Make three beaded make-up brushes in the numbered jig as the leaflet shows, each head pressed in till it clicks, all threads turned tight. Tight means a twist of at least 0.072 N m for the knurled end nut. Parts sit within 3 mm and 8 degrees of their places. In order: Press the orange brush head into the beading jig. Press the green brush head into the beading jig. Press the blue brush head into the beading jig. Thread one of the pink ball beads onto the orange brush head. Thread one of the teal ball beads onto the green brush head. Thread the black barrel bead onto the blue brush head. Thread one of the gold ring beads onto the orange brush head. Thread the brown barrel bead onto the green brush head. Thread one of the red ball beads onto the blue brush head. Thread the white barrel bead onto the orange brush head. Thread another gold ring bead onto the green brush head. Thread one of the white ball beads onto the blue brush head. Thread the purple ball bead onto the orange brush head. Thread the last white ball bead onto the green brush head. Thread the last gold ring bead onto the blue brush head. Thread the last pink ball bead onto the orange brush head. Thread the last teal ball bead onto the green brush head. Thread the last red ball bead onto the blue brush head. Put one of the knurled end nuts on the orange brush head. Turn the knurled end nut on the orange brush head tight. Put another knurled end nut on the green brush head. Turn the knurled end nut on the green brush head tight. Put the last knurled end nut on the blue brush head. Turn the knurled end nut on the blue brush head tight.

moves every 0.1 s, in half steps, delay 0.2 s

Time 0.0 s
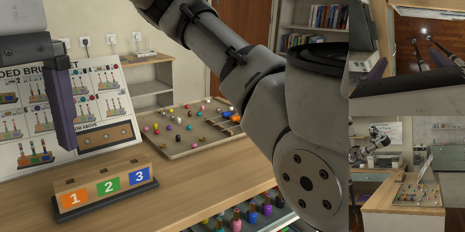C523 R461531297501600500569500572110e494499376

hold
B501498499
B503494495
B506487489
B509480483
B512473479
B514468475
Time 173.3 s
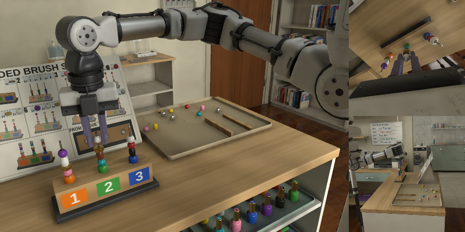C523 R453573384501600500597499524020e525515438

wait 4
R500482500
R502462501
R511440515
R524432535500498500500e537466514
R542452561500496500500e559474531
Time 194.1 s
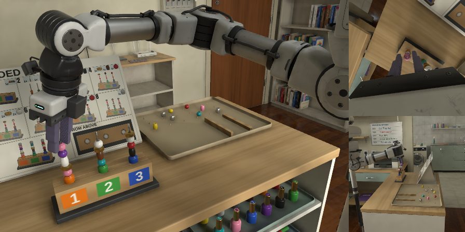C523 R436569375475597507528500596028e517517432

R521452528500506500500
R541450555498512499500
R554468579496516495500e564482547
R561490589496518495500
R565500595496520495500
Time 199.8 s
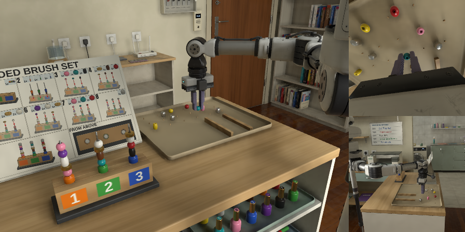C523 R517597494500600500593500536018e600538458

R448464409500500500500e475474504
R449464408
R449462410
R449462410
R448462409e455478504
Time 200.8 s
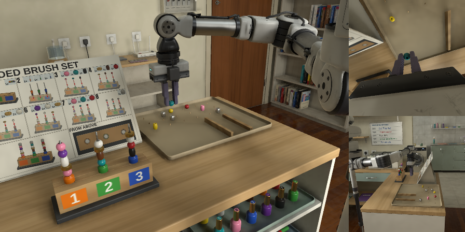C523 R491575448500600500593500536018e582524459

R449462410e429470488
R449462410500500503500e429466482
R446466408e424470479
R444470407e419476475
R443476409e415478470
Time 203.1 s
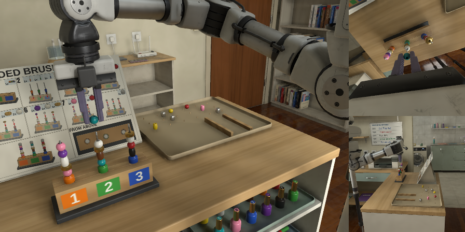C523 R453560384501600500593499536018e525510437

R500528500
R502524501
R500520500
R500516500
R500510500
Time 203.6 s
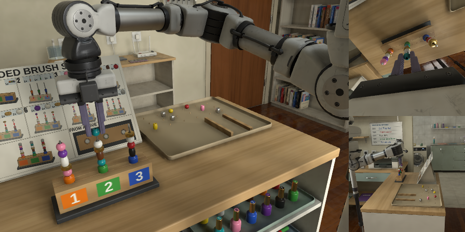C523 R453567384501600500593499536018e524514438

hold
hold
hold
R500500500499500502510
hold
hold
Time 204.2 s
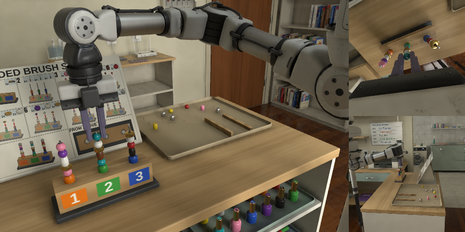C523 R453569384501600500593499536018e524515438

hold
hold
hold
hold
hold
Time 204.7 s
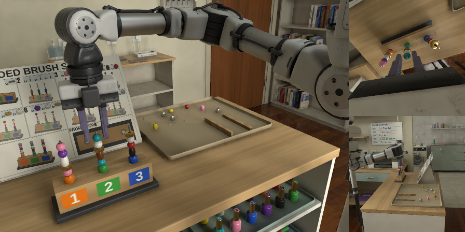C523 R453569384500600500593500536028e525516438

R500484500e501484496
R502466507
R513452529500504500500
R526452559500508500500
R537468584501512498500
R541488597501514498500e572494541
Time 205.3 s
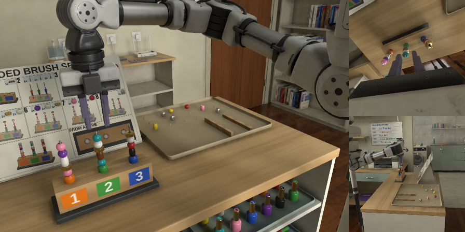C523 R454562388500600500594500534028e527512439

R543504601500514500500e575502540
R543508604500514500500e576508538
R544514602501514498500e572512533
R543518601501514498500e570514529
R543524601500514500500e565518526
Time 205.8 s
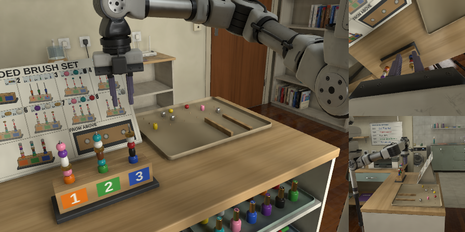C523 R465560414500600500597500522028e545512449

R541528600500514500500e565520523
R542534598500514500500e559520518
R541536597501514498500e558522515
R541536597501514498500e553520512
R541538597500514500500e547522510
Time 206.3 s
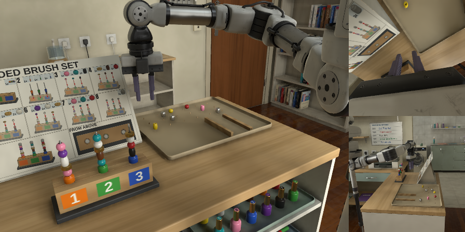C523 R476568440500600500599500510028e563516456

R541538597500514500500e546524509
R541536597500514500500e540524507
R542538595500514500500e536520504
R542536595502514501500
R539536596502512501500
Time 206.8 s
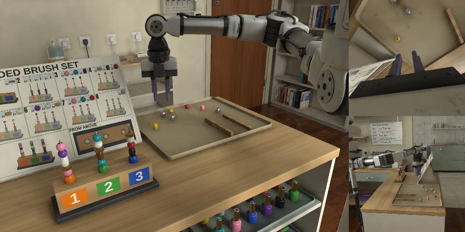C523 R485577463500600500600500499028e575523459

R539536596500512500500
R539538596500514500500
R541538597501514498500e510516500
R541536597502514501500e504514501
R539534596502514501500e493518502
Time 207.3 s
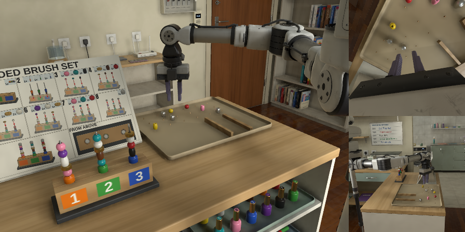C523 R496588491500600499599500485028e581529460

R537534592502514501500e485522504
R532530581502512501500e480516503
R523522559500508500500
R514512538501504498500
R505504516503502500500
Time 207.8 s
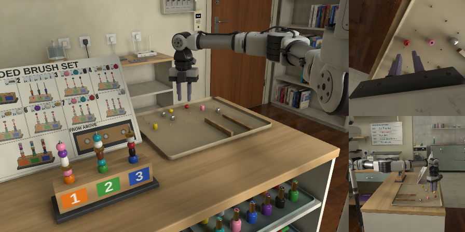C523 R506597514500600499596500473028e579534460

hold
hold
hold
hold
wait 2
R502510501
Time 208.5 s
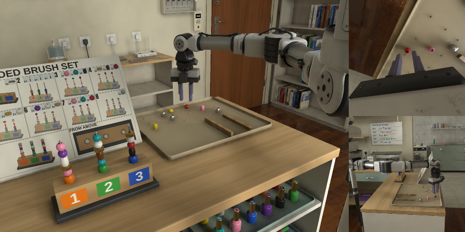C523 R507598518500600500596500472028e577535460

R502522501
R502536501
R502540501
R500530500
R500512500
hold
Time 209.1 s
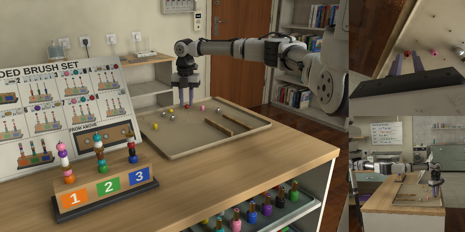C523 R508605518500600500596500472028e577539460

hold
R500502500500500500485
hold
hold
hold
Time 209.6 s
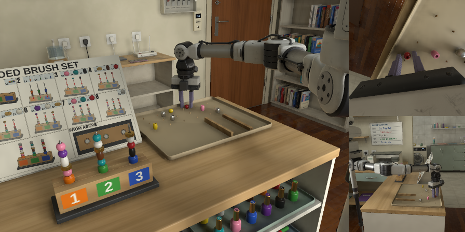C523 R508606518500600500596500472028e577539460

hold
hold
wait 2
R500482500
R498464496
R492446477e514466498
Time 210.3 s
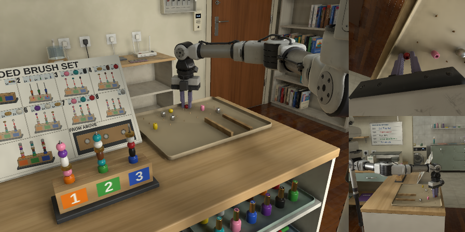C523 R508606518500600500596500472018e577540460

R486436452500498500500
R478444425
R472460407498496499500
R469470400498496499500
R467468399498496499500e512476497
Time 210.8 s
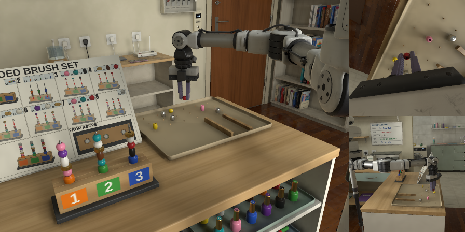C523 R506594511500600501596500473018e582532460

R470468399498496499500e504476498
R467468399498496499500e497476498
R467468399497496500500e491482498
R466468398497496500500e487480498
R467468399500496500500e480478497
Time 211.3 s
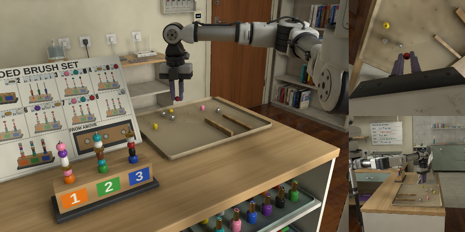C523 R497584482500600501597500477018e584527459

R466468401500496500500e475476497
R469468400500496500500
R469468400498496499500
R467468399500494500500
R466468401e453478493
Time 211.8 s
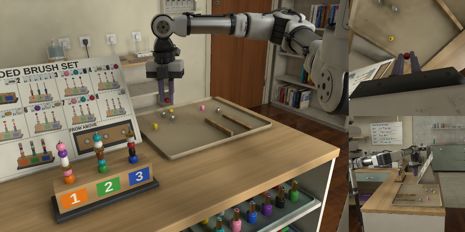C523 R489575456500600501598500480018e579521458

R466466401499496502500e451470489
R467466399497496500500
R467468399500496500500
R469470400500496500500
R467472399500496500500
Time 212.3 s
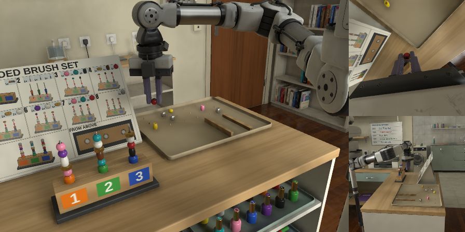C523 R481567432500600500599500484018e566514456

R466476401499496502500e433476473
R468484405499496502500e434480471
R472490413500496500500e439486472
R479496435e452490477
R487500461e473492485
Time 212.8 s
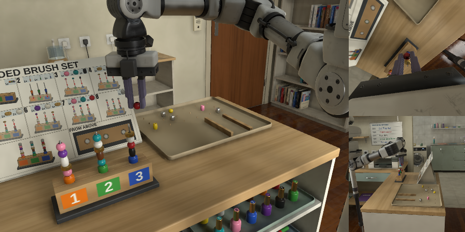C523 R472560403500600501599500487018e549508450

R493500482499498502500
hold
hold
hold
hold
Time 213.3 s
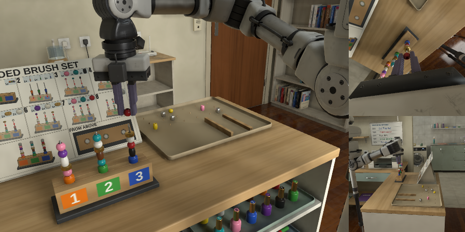C523 R469559393500600500599500489018e542507446

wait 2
R498512499
R497524498
R498532499
R500530500
R500526500
R500522500
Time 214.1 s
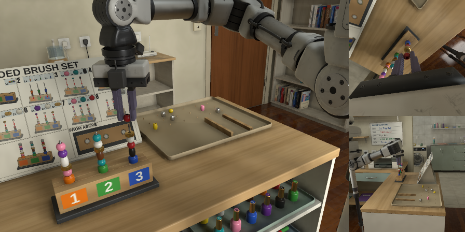C523 R469562393500600500599500490018e541509446

R501520498
R500518500
R500510500
hold
hold
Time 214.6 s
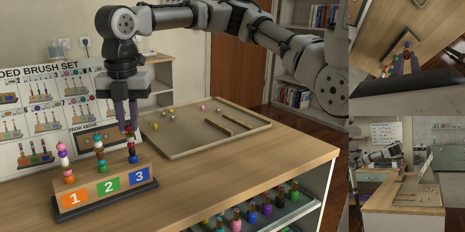C523 R469569393500600500599500489018e541512447

R500500500500500500510
hold
hold
hold
hold
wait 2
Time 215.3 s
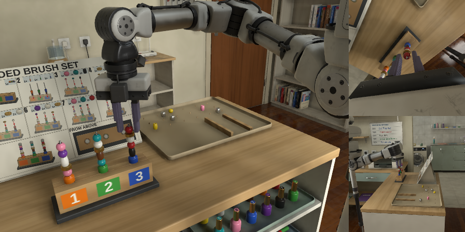C523 R469570393500600500599500489028e541512447

hold
R500484500
R503466502
R505454516500492500500e516478499
R508452533498482499500
R514466552500472497500
R517488562500466497500
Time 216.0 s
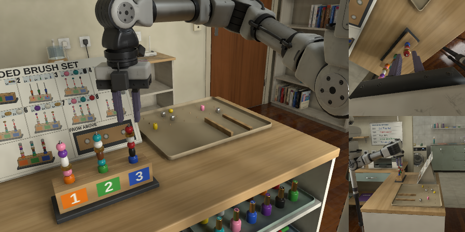C523 R470562395500600500600500493028e542509447

R517504567500462500500
R516514569500462500500
R517522567501462498500e540524520
R516528566500462497500e539524518
R517530565498462499500
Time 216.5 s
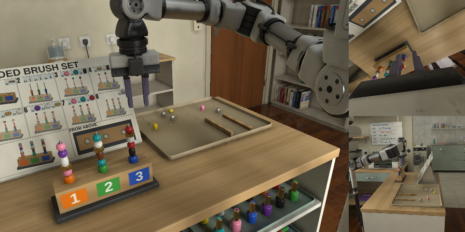C523 R474561412500600500597500525028e552513452

R517530565500462500500
R517532565501462498500
R516532566501462498500
R516530566500462500500
R519530566498462499500
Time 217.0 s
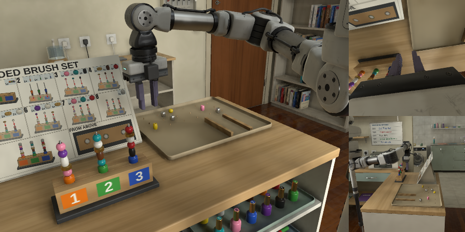C523 R478569429500600500582500557028e562521457

R517530565501462498500e532520506
R517532565501462498500e531518505
R517530565500462500500e529516504
R517530565498462499500
R516530566500462500500
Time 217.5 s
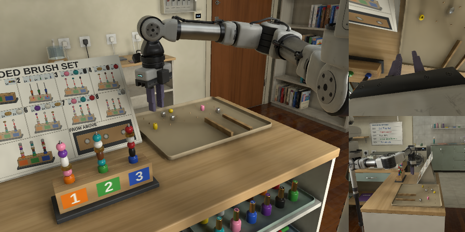C523 R482578446500600500558500581028e570528459

R516530566500462500500
R517530565500462500500
R517530565501462498500
R516530566501460498500e514510501
R517530565500460500500
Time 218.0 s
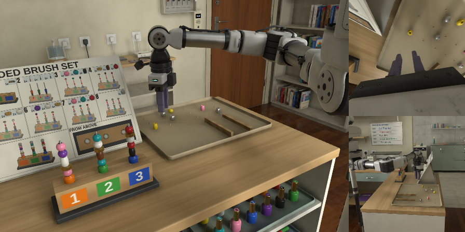C523 R486585462500600500530501595028e576534460

R517530565500462500500
R517532565500462500500
R514528562500464500500
R513524554500468500500
R510518540500476500500
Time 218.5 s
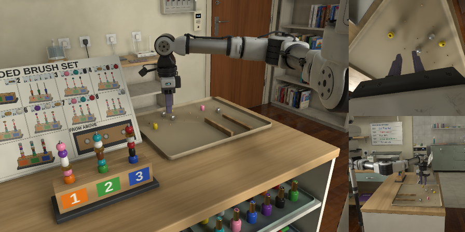C523 R491594481500600500492500600028e579538460

R507512525501486498500
R503504512501494498500
hold
hold
R500500500
